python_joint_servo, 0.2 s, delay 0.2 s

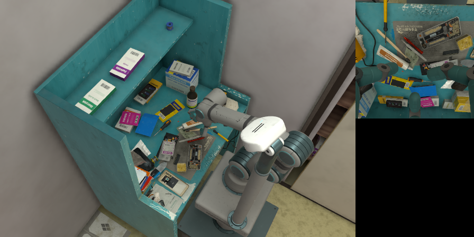R joints 11 -40 19 137 0 51 -73, 315 -129 222, 22 -4 -97, 47 88 7, 56, tips 0 -44 176, 30 17 164, -30 17 164. Camera -73 701 1677, 29 -46 -84, -85 -53 -1
arm.servo_j([0.200, -0.701, 0.330, 2.393, 0.001, 0.892, -1.276])
arm.gripper.move(0.056)
arm.move_thumb(0.000, -0.044, 0.176)
arm.move_index(0.030, 0.017, 0.164)
arm.move_middle(-0.030, 0.017, 0.164)

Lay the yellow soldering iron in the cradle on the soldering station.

arm.servo_j([0.413, -0.558, 0.464, 2.353, 0.046, 0.753, -1.673])
arm.gripper.move(0.035)
arm.move_thumb(0.000, -0.031, 0.167)
arm.move_index(0.020, 0.012, 0.156)
arm.move_middle(-0.020, 0.012, 0.156)
